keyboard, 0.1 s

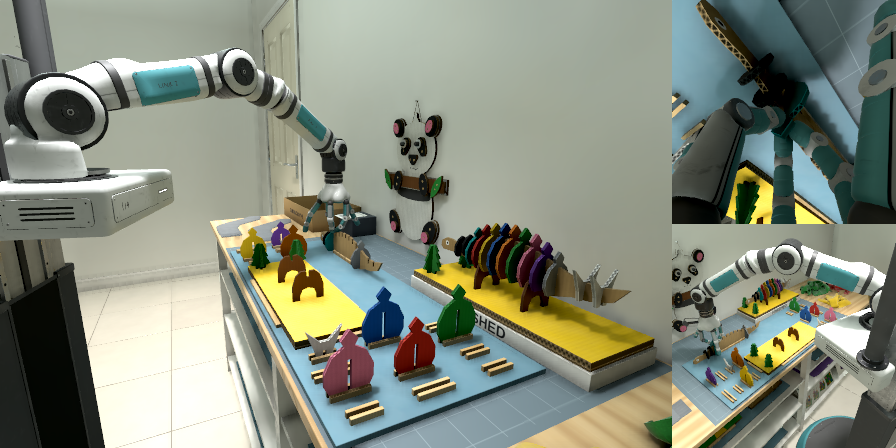R -9 281 1162, 0 100 -2, 39 -2 -92, 8, tips 0 -12 145, 100 -32 140, 7 9 145, -7 9 145, -89 -29 145. Base. Camera 371, 0 22 97, 100 1 0

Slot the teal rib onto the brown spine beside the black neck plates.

> r4 z5 ring -1 0 0
